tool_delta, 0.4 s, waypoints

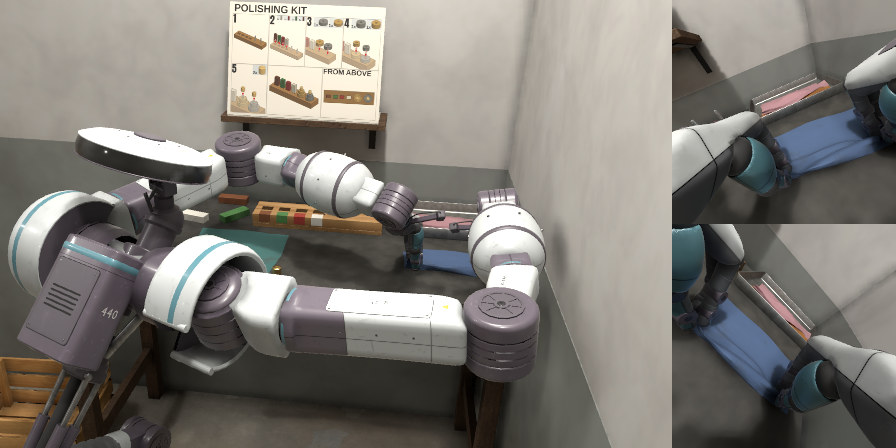R 406 759 1380, 21 98 2, 11 -4 99, 0, tips 21 52 154, 30 70 157, 6 61 155. L 224 760 1410, 21 98 5, -10 8 -99, 0, tips 19 -48 154, 27 -65 155, 6 -72 152. Base. Camera 1582, 1 43 91, 100 -3 0

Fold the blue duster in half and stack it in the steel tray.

R501499502501500500501t503525490i499481492m501493496 L500501501500500500500t505477492i501518493m500501499 B500500500
